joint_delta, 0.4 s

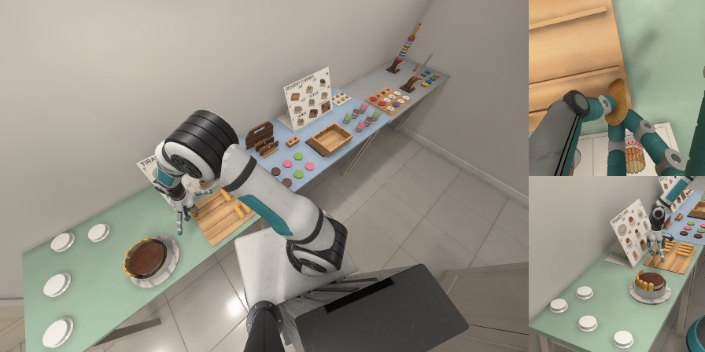R joints -47 44 101 1 35 1, 424 398 91, 0 1 -100, 70 71 0, 10, tips 0 -15 147, 113 -36 129, 7 9 148, -7 10 147, -113 -36 129. Torso joints 756. Base. Camera 8 168 888, 51 -17 -84, -31 -95 0

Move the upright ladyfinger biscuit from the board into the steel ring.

R498492501500508507490t500510494i492503507m496494495r504494495l509503508
